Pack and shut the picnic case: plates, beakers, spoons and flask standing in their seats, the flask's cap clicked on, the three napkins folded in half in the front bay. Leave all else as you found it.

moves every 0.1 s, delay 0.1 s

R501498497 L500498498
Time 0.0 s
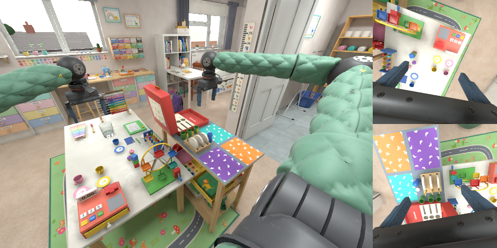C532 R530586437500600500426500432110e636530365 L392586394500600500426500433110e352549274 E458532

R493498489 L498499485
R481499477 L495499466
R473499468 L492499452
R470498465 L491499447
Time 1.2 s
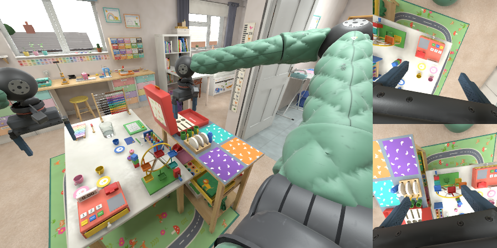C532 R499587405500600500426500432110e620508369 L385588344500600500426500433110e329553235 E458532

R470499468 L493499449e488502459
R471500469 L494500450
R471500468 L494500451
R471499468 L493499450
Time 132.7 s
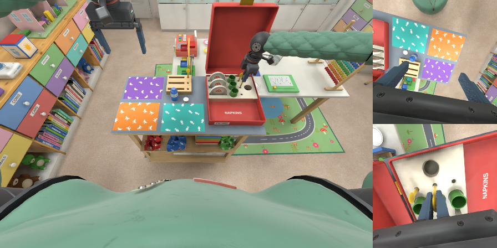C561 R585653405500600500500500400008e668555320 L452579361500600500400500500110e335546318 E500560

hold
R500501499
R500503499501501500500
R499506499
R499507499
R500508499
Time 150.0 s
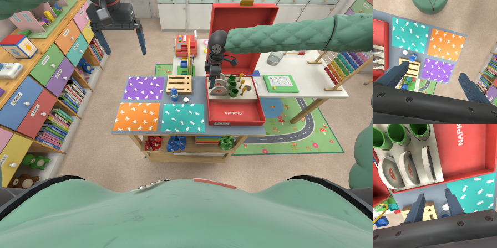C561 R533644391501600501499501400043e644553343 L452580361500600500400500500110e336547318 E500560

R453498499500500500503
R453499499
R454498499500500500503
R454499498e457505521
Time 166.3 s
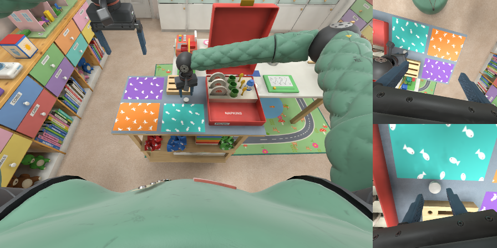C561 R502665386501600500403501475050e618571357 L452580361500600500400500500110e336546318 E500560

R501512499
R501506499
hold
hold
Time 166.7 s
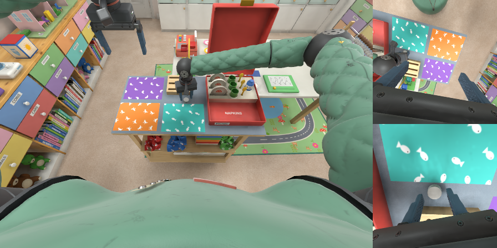C561 R502671386501600500403501475050e618574356 L452580361500600500400500500110e336546318 E500560

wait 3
R502498499
hold
hold
R501499499
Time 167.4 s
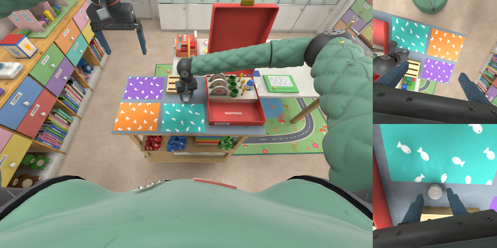C561 R503671386501600500403501475050e618574356 L452580361500600500400500500110e336546318 E500560

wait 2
R501502499
R501506500
R500508500
R500508500501500501500
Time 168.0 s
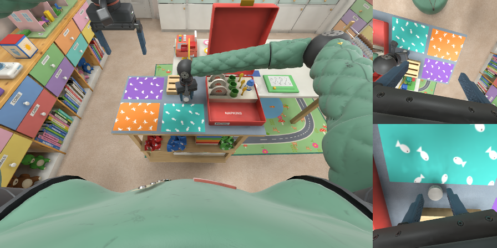C561 R503673387501600500403501475050e618575356 L452580361500600500400500500110e336546318 E500560

R500508500
R501506500e495505501
R501503499e495502502
hold
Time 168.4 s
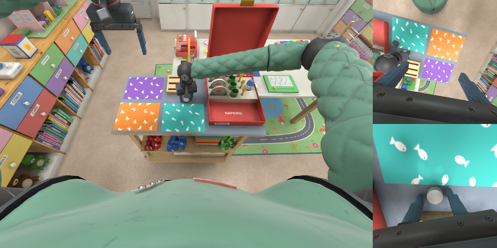C561 R502677387500600501403500475050e617577356 L452580361500600500400500500110e336546318 E500560

hold
hold
R501499499500500500460
R501499499500500500460
R500499499500500500460
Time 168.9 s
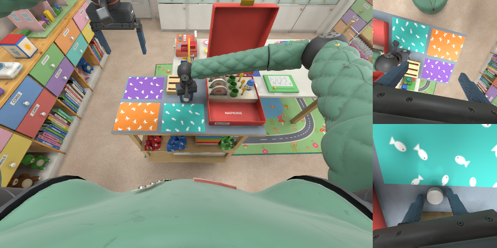C561 R503676387500600501403500475050e617577356 L452580361500600500400500500110e336546318 E500560

R500498499500500500466
hold
hold
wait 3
R501493499
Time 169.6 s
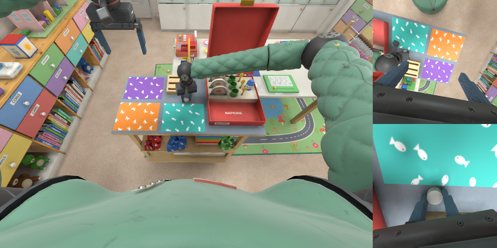C561 R502676387500600501403500475032e617577356 L452580361500600500400500500110e336546318 E500560

R501486499
R501477500
R501469500
R501463499e502483502
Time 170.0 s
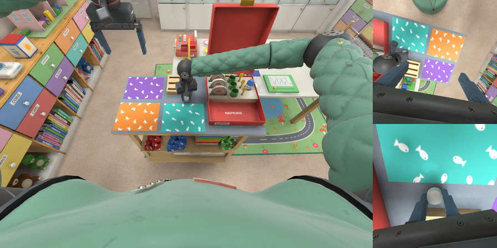C561 R502671387500600501403500475032e618574356 L452580361500600500400500500110e336546318 E500560

R501461498e502481502
R502460500499500500500e504481501
R505461500499499500500e505481500
R514468502500496500500
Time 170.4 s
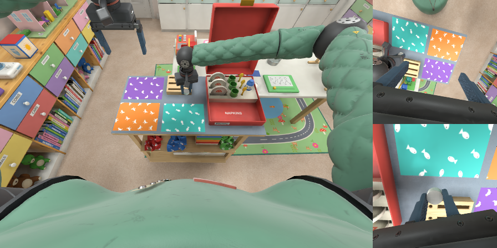C561 R503656387500600500403500475032e621566356 L452580361500600500400500500110e336546318 E500560

R523476503500491500500
R532487504500487500500
R538495506500485500500
R542499507500484500500e528496484
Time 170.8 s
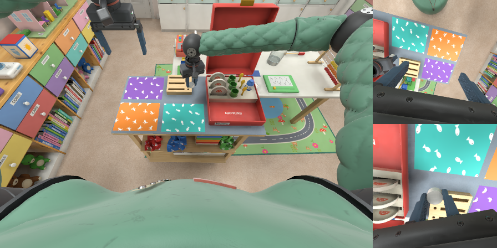C561 R511646389500600500407500463032e629559353 L452580361500600500400500500110e336546318 E500560

R542499507500484500500
R541498507500484500500
R542499507500484500500
R542499507500484500500e523497483
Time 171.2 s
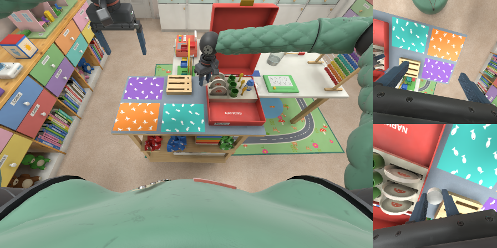C561 R528646392499600500418500442032e642557345 L452580361500600500400500500110e336546318 E500560

R543499507500484500500
R542499507500484499500
R541500506500484499500
R541499507500484500500e519497483
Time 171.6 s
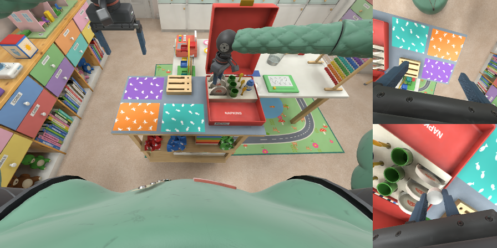C561 R546646396500600500434500424032e653556336 L452580361500600500400500500110e336546318 E500560

R542499507500484500500
R542498507501483500500
R540499506500484500500
R542499507500484500500e513500485
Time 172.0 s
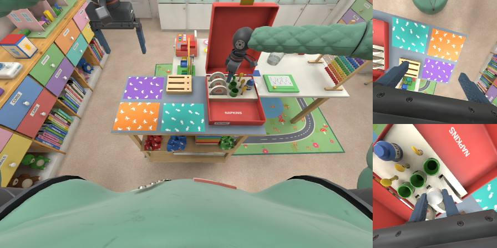C561 R564645399500600500455500411032e662554327 L452579361500600500400500500110e336546318 E500560

R541499507500484500500e512498486 Le502502503
R541498507501484500500e511498487
R540500506500484499500
R537497507500485499500
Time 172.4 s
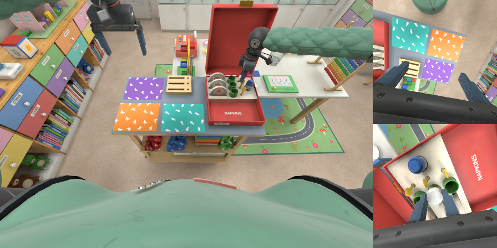C561 R581646402499600500477500403032e669553319 L452580361500600500400500500110e335546318 E500560

R532498505500487500500
R524502503501490500500
R515505502501494500500
R507508501500497499500
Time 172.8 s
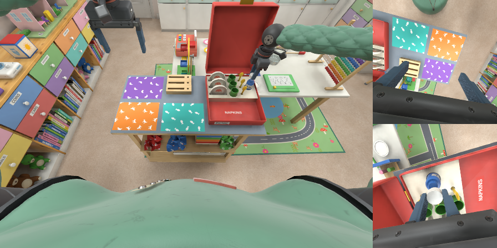C561 R595645405499600500497500400032e674553312 L452578361500600500400500500110e335546318 E500560

R501508500e495503507
R499505499e495501507
hold
hold
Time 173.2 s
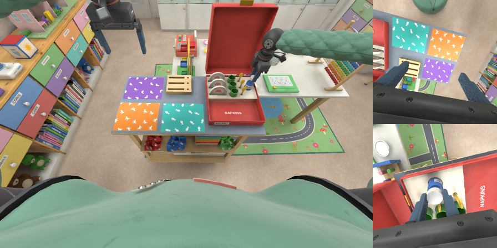C561 R597650405500600500499500400032e674555312 L452580361500600500400500500110e335546318 E500560

hold
hold
hold
R498499500
hold
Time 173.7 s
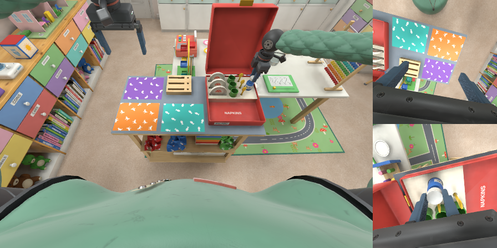C561 R597650406500600500499500400032e674555312 L452580361500600500400500500110e335546318 E500560

R498498499
hold
hold
hold
R500500499500500501500
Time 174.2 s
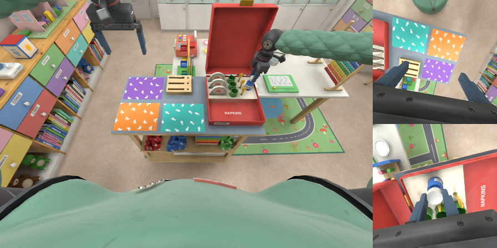C561 R597650406500600500499500400032e674555313 L452580361500600500400500500110e335546318 E500560

R500502498
R499503498
R499502498
R499502499
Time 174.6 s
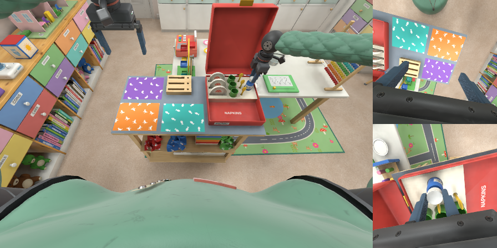C561 R597652405499600500499500400032e674555312 L452580361500600500400500500110e335546318 E500560

R500503499
R500503499
R500503499
R499503499
